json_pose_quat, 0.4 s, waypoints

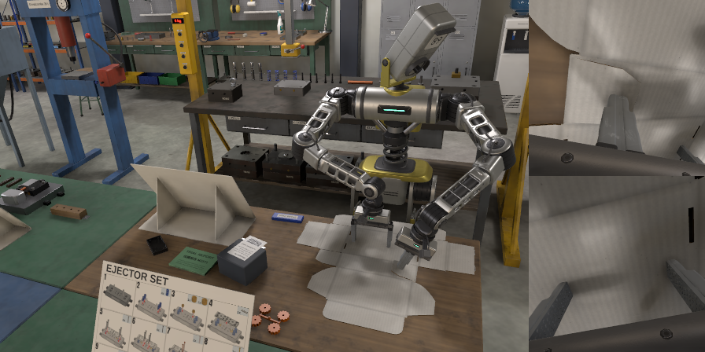R 422 -11 15, 0 0 -100, 1 -100 0, 107. L 533 104 23, 0 -37 -93, 0 -93 37, 0. Base. Camera 1689 193 939, -81 -37 -46, -38 92 -8
{"right": {"position": [0.422, -0.011, 0.015], "rotation": [0.000, -1.000, -0.004, 0.000], "gripper": 0.107}, "left": {"position": [0.533, 0.104, 0.023], "rotation": [0.187, 0.982, 0.002, 0.000], "gripper": 0.000}, "base": [0.000, 0.000, 0.000]}

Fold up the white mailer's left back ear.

{"right": {"position": [0.423, -0.012, 0.005], "rotation": [0.000, -1.000, -0.004, 0.001]}, "left": {"position": [0.535, 0.103, 0.022], "rotation": [0.188, 0.982, 0.002, 0.000]}}
